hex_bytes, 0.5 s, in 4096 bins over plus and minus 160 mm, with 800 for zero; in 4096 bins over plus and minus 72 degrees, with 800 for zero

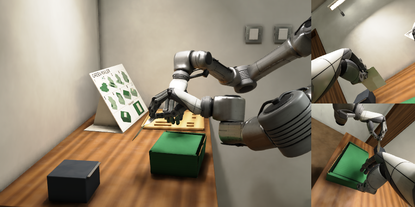R 83 334 1225, 0 100 1, -43 1 -90, 37, tips 14 24 134, 25 77 135, 7 78 135, -12 78 131. L -3 263 1023, -80 58 16, 57 82 -11, 0, tips 18 -45 133, 25 -56 135, 6 -57 135, -11 -52 130. Base. Camera 463, 0 22 98, 100 1 0

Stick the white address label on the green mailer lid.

7CB7DA7E07F67F679AA54800800800800800800800800800800800800CDDA0159B85A82D825FFF8017C67D97F98277F27FA81B7F6800800800800800800
